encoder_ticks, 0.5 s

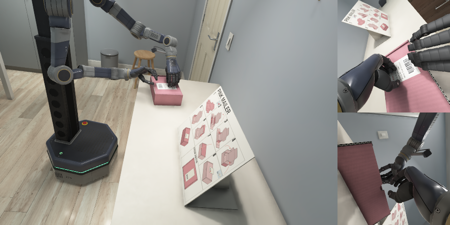R joints 69 15 -123 83 -102 -52 80, 514 -56 104, 89 -30 -34, 45 54 71, 18, tips 15 30 124, 21 63 126, 4 64 125, -12 63 121, -28 65 109. L joints 9 58 -60 53 66 -60 -36, 599 -18 90, 2 4 -100, -41 91 3, 30, tips 15 -24 124, 21 -69 125, 4 -69 125, -13 -70 122, -28 -72 110. Torso joints 630. Base. Camera 681 -1163 660, -4 83 -56, 98 14 15
2836,2218,652,2987,885,1460,2954,18,15,30,124,21,63,126,4,64,125,-12,63,121,-28,65,109,2150,2708,1363,2646,2798,1364,1633,30,15,-24,124,21,-69,125,4,-69,125,-13,-70,122,-28,-72,110,630,0,0,2048

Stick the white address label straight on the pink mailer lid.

2891,2305,496,3090,981,1365,2894,18,15,30,124,21,64,126,4,64,126,-12,63,121,-28,65,109,2147,2706,1359,2637,2792,1365,1633,32,15,-24,124,20,-74,126,5,-70,125,-13,-71,122,-28,-72,110,630,0,0,2048
